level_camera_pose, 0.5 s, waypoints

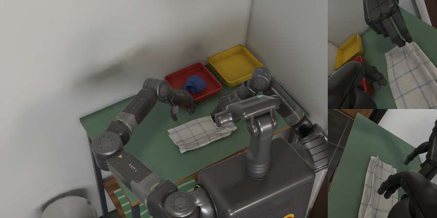R 226 1508 1230, -1 100 0, -99 -1 -15, 51, tips 15 14 124, 24 80 125, 6 80 125, -10 40 66, -22 39 59. L 61 1508 1262, 1 100 1, -85 1 -53, 50, tips 15 -14 124, 24 -79 126, 7 -79 125, -10 -40 66, -21 -39 60. Base. Camera 1588, -1 76 65, 100 1 0
R557877558499600500401499485051t500500500i500500500m500500500r500500500l500500500 L515877566501600501415501447050t500500500i500500500m500500500r500500500l500500500 B500500500

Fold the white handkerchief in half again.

R542886553498600503407499464051 L529886570502600498409501459050
